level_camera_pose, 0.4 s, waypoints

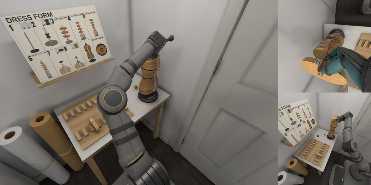R 85 320 727, 0 4 100, 2 100 -4, 7, tips 14 26 104, 13 54 105, 5 38 53. Base. Camera 717, 0 67 74, 100 0 0
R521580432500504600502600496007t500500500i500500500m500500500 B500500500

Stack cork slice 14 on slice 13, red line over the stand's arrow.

R522583432490504599502600496012t500497500i500503500m500500501
